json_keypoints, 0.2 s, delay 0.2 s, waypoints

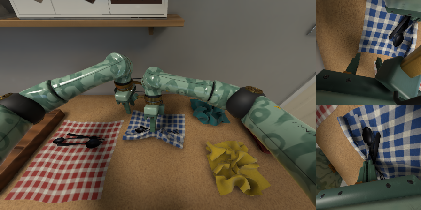R 441 21 865, -41 2 -91, 90 -15 -41, 2. L 544 134 889, 0 0 -100, -99 15 0, 44. Base. Head 0 46. Camera 195 0 1265, 70 0 -72, 0 -100 0
{"right": {"points": [490.2, 18.6, 974.3, 430.6, 22.9, 869.6, 450.6, 19.5, 860.5]}, "left": {"points": [544.7, 133.4, 1009.1, 512.8, 138.4, 889.2, 576.1, 129.0, 889.0]}, "base": [0.0, 0.0, 0.000], "head": [0.001, 0.799]}

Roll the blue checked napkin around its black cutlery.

{"right": {"points": [511.8, 16.7, 960.4, 443.2, 21.3, 861.4, 463.4, 17.0, 849.9]}, "left": {"points": [544.7, 133.4, 1009.0, 512.7, 138.4, 889.1, 576.0, 128.9, 889.0]}, "base": [0.4, 0.0, 0.000], "head": [0.006, 0.790]}
